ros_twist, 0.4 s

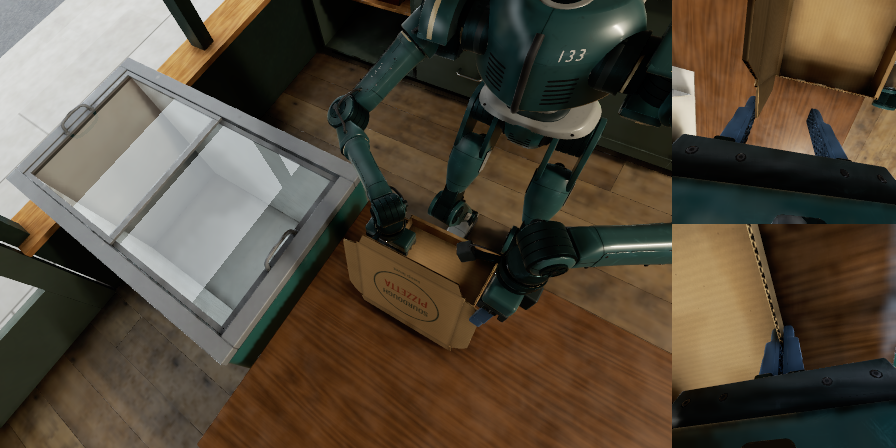R 498 -113 842, 7 0 -100, 2 -100 0, 2. L 560 142 1060, 25 -15 -96, -97 0 -25, 60. Base. Camera 772 148 1800, -24 -40 -88, -57 80 -20

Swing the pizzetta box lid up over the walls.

right_twist: {linear: {x: 0.000, y: 0.000, z: 0.000}, angular: {x: 0.01, y: 0.00, z: 0.00}}
right_gripper: {position: 0.000}
left_twist: {linear: {x: -0.012, y: 0.000, z: 0.009}, angular: {x: 0.07, y: -0.01, z: 0.02}}
left_gripper: {position: 0.060}
cmd_vel: {linear: {x: 0.000, y: 0.000}, angular: {z: 0.000}}
